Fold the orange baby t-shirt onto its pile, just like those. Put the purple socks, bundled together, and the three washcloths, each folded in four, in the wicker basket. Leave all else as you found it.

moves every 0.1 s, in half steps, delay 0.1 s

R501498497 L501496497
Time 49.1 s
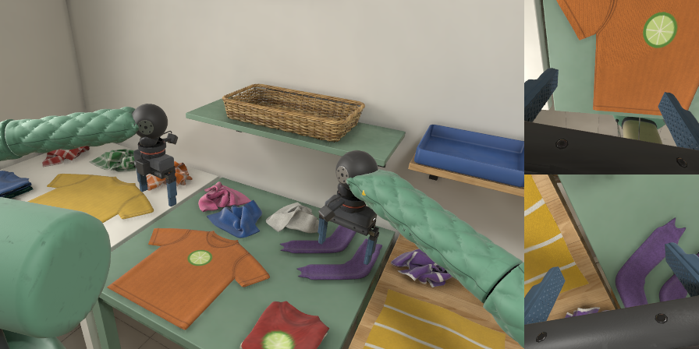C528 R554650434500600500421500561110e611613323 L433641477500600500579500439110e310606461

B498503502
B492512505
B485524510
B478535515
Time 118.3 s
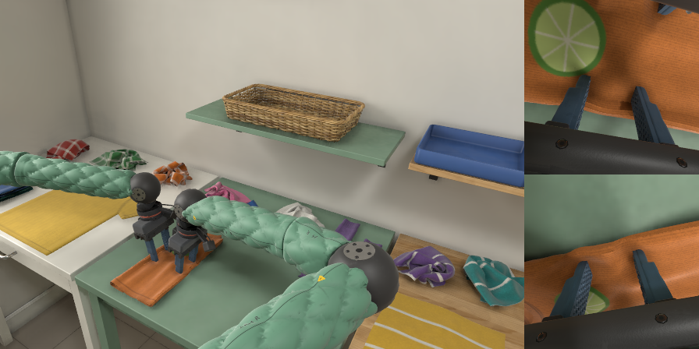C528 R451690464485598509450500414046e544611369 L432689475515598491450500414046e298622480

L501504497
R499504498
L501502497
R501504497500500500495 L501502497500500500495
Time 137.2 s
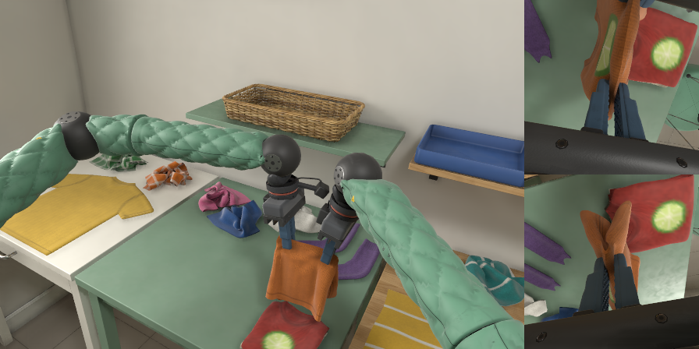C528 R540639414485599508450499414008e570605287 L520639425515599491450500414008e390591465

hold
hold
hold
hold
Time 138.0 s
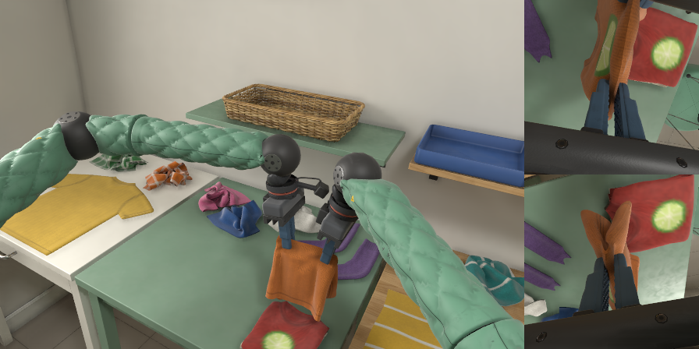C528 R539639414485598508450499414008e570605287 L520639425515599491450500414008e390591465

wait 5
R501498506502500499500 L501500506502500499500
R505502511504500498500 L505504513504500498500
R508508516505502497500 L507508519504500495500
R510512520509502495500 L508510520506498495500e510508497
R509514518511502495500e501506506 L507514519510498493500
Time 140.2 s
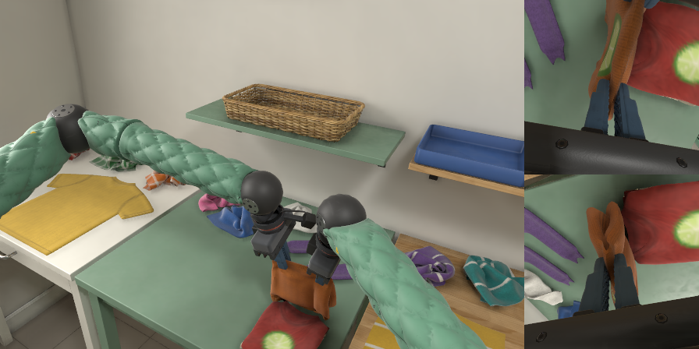C528 R537651410498594533449528418008e570614270 L517651421529595515454528416008e386586465

R484508477504500495500 L483508475505500497500
R483508475505500497500 L483508475505500497500
R483508475505500497500 L484508477505500497500
R485510476 L485508476505500497500
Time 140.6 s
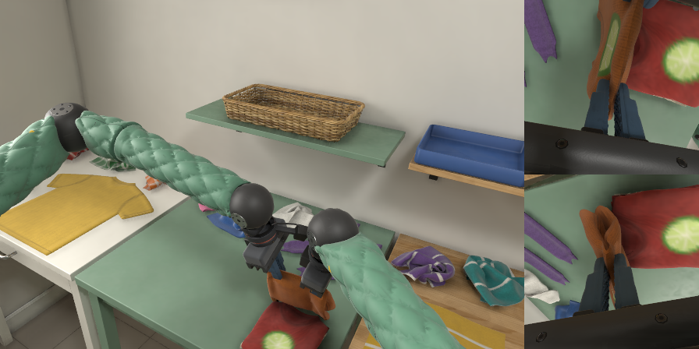C528 R534653405501593536450531419008e569615266 L515653417531593518455531417008e386586465

R485510479505502497500 L485510476505500497500
R485510479505502497500e496508479 L485512479505498497500
R484512477505500497500e495508478 L485514479505498497500
R485512479505500497500e495506478 L484514477504500498500
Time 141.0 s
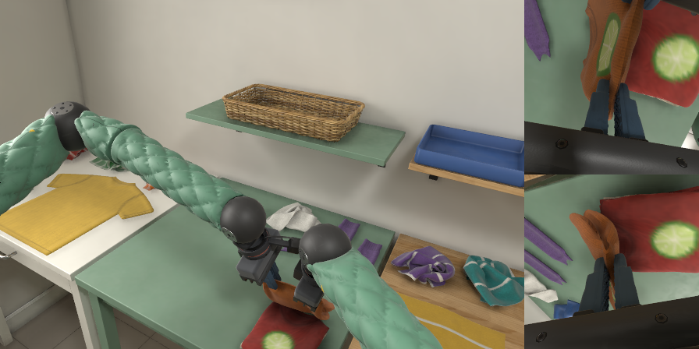C528 R531657400503592539450535421008e568618259 L512657412533592523456536418008e387585464

R485514479505500497500e495508478 L484514477504500498500
R486516478505500497500e496514479 L485516479505500497500e512504496
R486516478504500498500 L487516480504500495500e513504495
R486516478504500498500 L486518478504500495500e515504494
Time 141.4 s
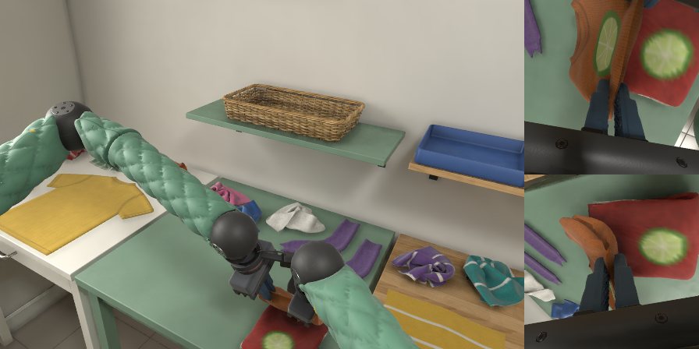C528 R529660395505590543451539422008e567620253 L509661407534590526457539419008e389584463

R486516480505500497500 L486516480504500498500
R486516480 L486516480504500498500
R486516480504502498500 L486518480504498498500
R486518480503500496500 L487518480504498498500
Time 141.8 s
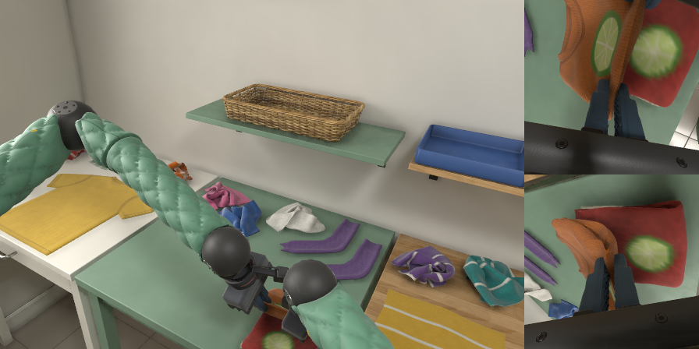C528 R526665391506589545451542424008e566622248 L507665403536589528458542420008e391584462

R486518482503500496500 L487518480504500498500
R486518480504500498500 L486518480504500498500
R488518481504500498500 L486518482505500497500
R488518481504500498500 L488518481
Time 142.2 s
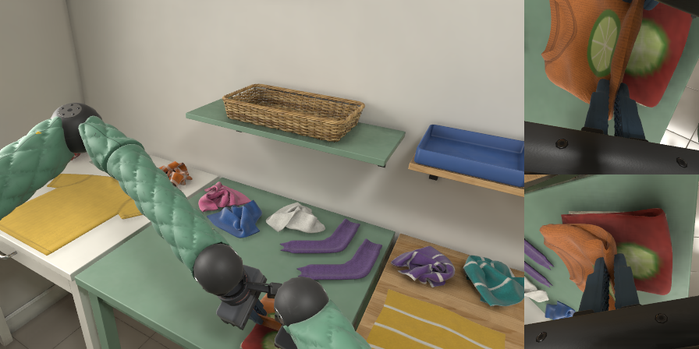C528 R524669388508588547451545425008e565624245 L505669399537588530459545421008e392585462

R486518482504500498500 L488518481504500498500
R487516484504500498500 L488518486
R488514486 L488516486503500496500
R493510490502502499500 L492510488
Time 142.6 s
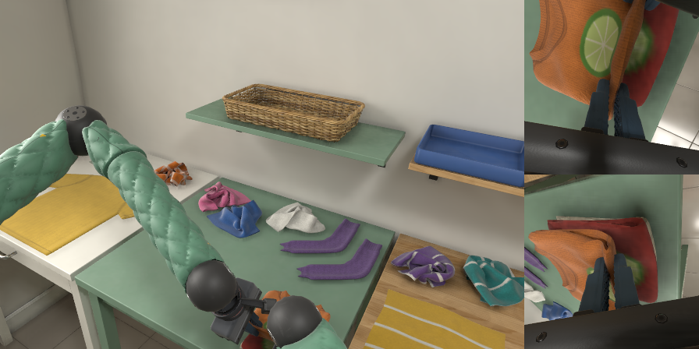C528 R522674384509586550452547426008e563626240 L502674395538586533459547422008e395587461

R494506492 L494506492
R495502496
hold
hold
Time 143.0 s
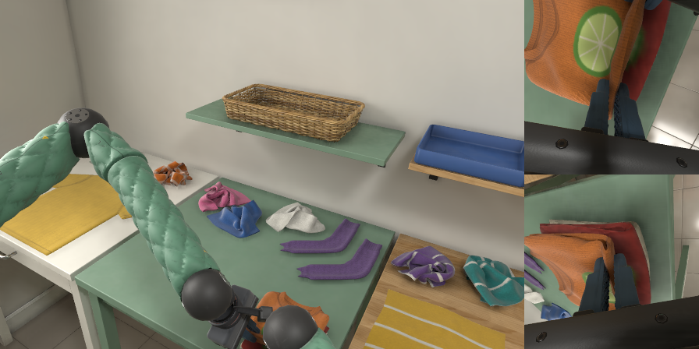C528 R521676383510586550452548427008e562627239 L501676394539586533460548422008e396587461

hold
hold
R497496499502500499520 L497498499500500500520
hold
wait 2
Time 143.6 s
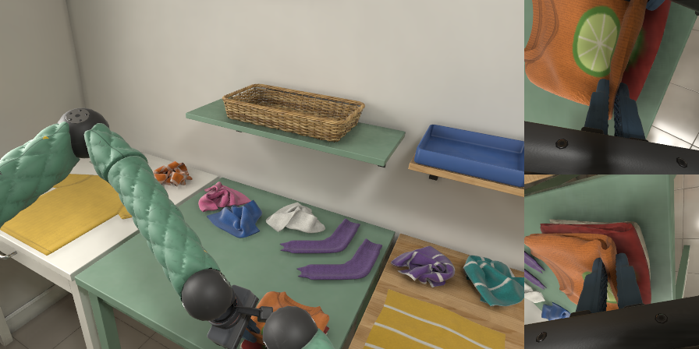C528 R521675383510586550452548427028e562627238 L501676394539586533460548422019e396588461

hold
hold
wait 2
R495488494496498502500 L495486494498500501500e503494496
R495476489492498502503 L490474489495500503503
